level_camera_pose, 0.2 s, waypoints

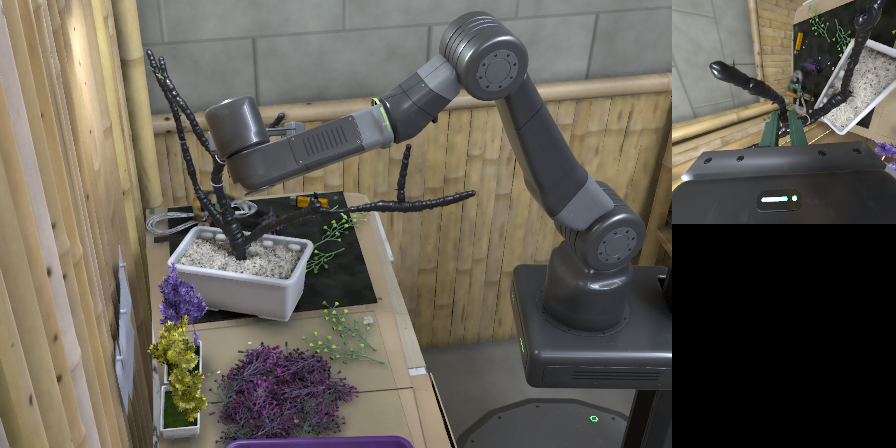R -160 819 1328, -8 63 77, 16 77 -62, 13. Base. Camera 1906, 0 59 81, 100 0 0
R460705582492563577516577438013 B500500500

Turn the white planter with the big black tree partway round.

R460708583491564577517577438000
